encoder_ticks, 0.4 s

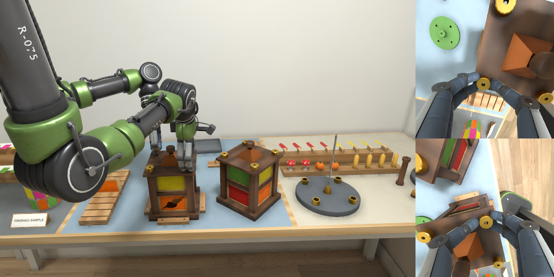R joints -15 -1 99 11 -63 162, 498 -94 193, -5 -3 -100, -86 -51 6, 21, tips 0 -19 145, 12 19 146, -12 18 147. L joints -13 15 79 34 -110 69, 509 66 193, 3 4 -100, -66 -75 -5, 19, tips 0 19 146, 12 -18 147, -12 -18 147. Torso joints 843. Base. Camera -35 -636 624, 69 60 -42, 64 -77 -4
1878,2042,3170,2168,1335,3893,21,0,-19,145,12,19,146,-12,18,147,1896,2221,2946,2438,796,2838,19,0,19,146,12,-18,147,-12,-18,147,843,0,0,2048

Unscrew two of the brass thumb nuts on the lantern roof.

1928,2079,3129,2405,1168,3433,6,0,-10,141,12,11,144,-12,9,144,1908,2153,3035,2474,1020,3177,1,0,1,138,12,-4,142,-12,-4,142,843,0,0,2048
